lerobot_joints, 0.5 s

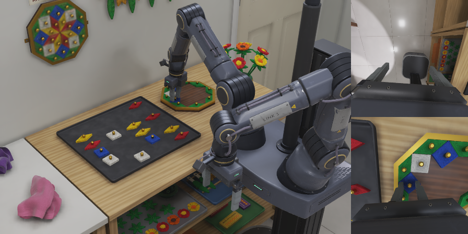R joints 94 37 -10 86 18 36 -38, -21 -681 36, 1 -5 -100, -97 -25 0, 31. L joints -16 20 3 102 -22 66 29, 422 140 280, 0 0 -100, 0 -100 0, 110. Torso joints 531. Base. Camera 1110 868 1189, -49 -67 -55, -81 59 0
{"right_j1.pos": 93.7, "right_j2.pos": 37.5, "right_j3.pos": -10.0, "right_j4.pos": 85.5, "right_j5.pos": 18.5, "right_j6.pos": 35.9, "right_j7.pos": -38.0, "right_grip.pos": 28, "left_j1.pos": -15.9, "left_j2.pos": 20.3, "left_j3.pos": 2.7, "left_j4.pos": 102.1, "left_j5.pos": -21.9, "left_j6.pos": 65.9, "left_j7.pos": 29.0, "left_grip.pos": 100, "t1.pos": 531.3, "forward.pos": 0.0, "left.pos": 0.0, "turn_left.pos": 0.0}

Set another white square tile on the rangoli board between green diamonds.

{"right_j1.pos": 90.6, "right_j2.pos": 32.2, "right_j3.pos": -11.1, "right_j4.pos": 89.0, "right_j5.pos": 17.1, "right_j6.pos": 37.8, "right_j7.pos": -35.6, "right_grip.pos": 28, "left_j1.pos": -15.9, "left_j2.pos": 20.3, "left_j3.pos": 2.7, "left_j4.pos": 102.1, "left_j5.pos": -21.9, "left_j6.pos": 65.9, "left_j7.pos": 29.0, "left_grip.pos": 100, "t1.pos": 531.3, "forward.pos": 0.0, "left.pos": 0.0, "turn_left.pos": 0.0}
